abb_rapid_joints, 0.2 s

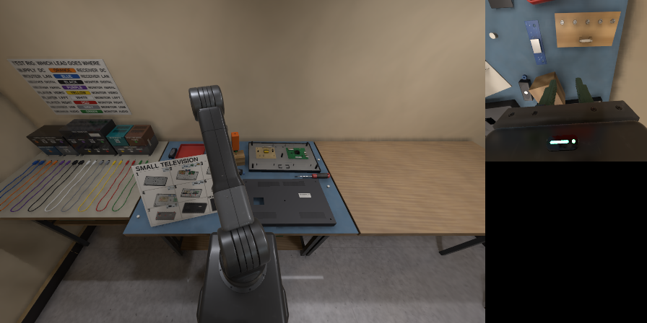R joints -18 65 49 -7 69 -65, 727 124 117, -1 -13 -99, 100 -7 0, 37. Torso joints 513. Base. Head 0 45. Camera -86 1 757, 71 0 -71, 0 -100 0
MoveAbsJ [-18.3,64.6,49.1,-7.3,69.0,-64.9], vmax, fine, tool0;
g_MoveTo 37.5;
Set_torso [512.7];
Set_base [0.0,0.0,0.0];
Set_head [0.1,45.0];

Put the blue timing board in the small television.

MoveAbsJ [-21.9,61.9,55.5,-7.8,66.2,-60.2], vmax, fine, tool0;
Set_base [0.1,-0.1,0.0];
